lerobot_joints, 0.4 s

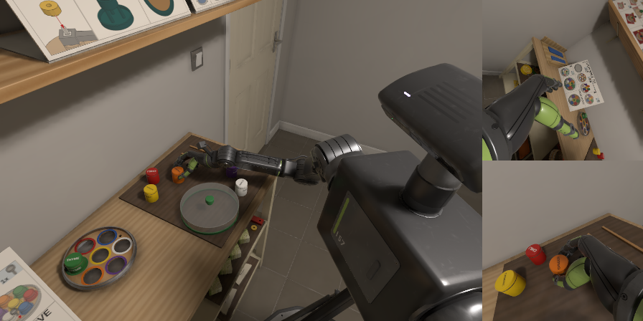R joints -17 38 29 101 18 -44 90, 438 -586 51, 75 13 -64, 18 -98 1, 41, tips 15 19 124, 24 74 125, 6 74 125, -10 40 64, -21 40 58. L joints -1 28 45 134 79 -79 81, 392 305 299, 45 -89 -9, -84 -45 30, 96, tips 15 12 123, 21 -106 124, 4 -106 125, -13 -107 122, -28 -104 102. Torso joints 473. Base. Camera 404 241 795, -19 -74 -64, -98 21 4
{"right_j1.pos": -16.9, "right_j2.pos": 37.5, "right_j3.pos": 28.9, "right_j4.pos": 100.8, "right_j5.pos": 17.6, "right_j6.pos": -44.5, "right_j7.pos": 90.2, "right_grip.pos": 42, "right_thumb_x.pos": 14.8, "right_thumb_y.pos": 18.9, "right_thumb_z.pos": 124.2, "right_index_x.pos": 23.6, "right_index_y.pos": 74.5, "right_index_z.pos": 125.3, "right_middle_x.pos": 6.3, "right_middle_y.pos": 74.4, "right_middle_z.pos": 125.3, "right_ring_x.pos": -10.2, "right_ring_y.pos": 40.3, "right_ring_z.pos": 63.7, "right_little_x.pos": -21.0, "right_little_y.pos": 39.5, "right_little_z.pos": 57.5, "left_j1.pos": -1.2, "left_j2.pos": 28.1, "left_j3.pos": 44.8, "left_j4.pos": 134.2, "left_j5.pos": 79.0, "left_j6.pos": -79.2, "left_j7.pos": 80.6, "left_grip.pos": 100, "left_thumb_x.pos": 15.0, "left_thumb_y.pos": 12.0, "left_thumb_z.pos": 123.1, "left_index_x.pos": 21.1, "left_index_y.pos": -105.6, "left_index_z.pos": 124.2, "left_middle_x.pos": 4.0, "left_middle_y.pos": -106.2, "left_middle_z.pos": 125.3, "left_ring_x.pos": -12.6, "left_ring_y.pos": -106.9, "left_ring_z.pos": 121.5, "left_little_x.pos": -28.2, "left_little_y.pos": -104.4, "left_little_z.pos": 102.2, "t1.pos": 472.7, "forward.pos": 0.0, "left.pos": 0.0, "turn_left.pos": 0.0}

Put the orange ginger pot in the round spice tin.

{"right_j1.pos": -12.8, "right_j2.pos": 40.7, "right_j3.pos": 27.2, "right_j4.pos": 108.8, "right_j5.pos": 16.4, "right_j6.pos": -56.3, "right_j7.pos": 94.3, "right_grip.pos": 27, "right_thumb_x.pos": 15.9, "right_thumb_y.pos": 35.5, "right_thumb_z.pos": 121.1, "right_index_x.pos": 22.7, "right_index_y.pos": 65.1, "right_index_z.pos": 123.3, "right_middle_x.pos": 6.3, "right_middle_y.pos": 64.9, "right_middle_z.pos": 122.3, "right_ring_x.pos": -10.2, "right_ring_y.pos": 40.2, "right_ring_z.pos": 59.5, "right_little_x.pos": -21.0, "right_little_y.pos": 39.7, "right_little_z.pos": 54.8, "left_j1.pos": -1.2, "left_j2.pos": 28.1, "left_j3.pos": 44.8, "left_j4.pos": 134.2, "left_j5.pos": 79.0, "left_j6.pos": -79.2, "left_j7.pos": 80.5, "left_grip.pos": 100, "left_thumb_x.pos": 15.0, "left_thumb_y.pos": 11.9, "left_thumb_z.pos": 123.1, "left_index_x.pos": 21.1, "left_index_y.pos": -105.6, "left_index_z.pos": 124.2, "left_middle_x.pos": 4.0, "left_middle_y.pos": -106.2, "left_middle_z.pos": 125.3, "left_ring_x.pos": -12.6, "left_ring_y.pos": -106.9, "left_ring_z.pos": 121.5, "left_little_x.pos": -28.2, "left_little_y.pos": -104.4, "left_little_z.pos": 102.2, "t1.pos": 473.0, "forward.pos": 0.0, "left.pos": 0.0, "turn_left.pos": 0.0}
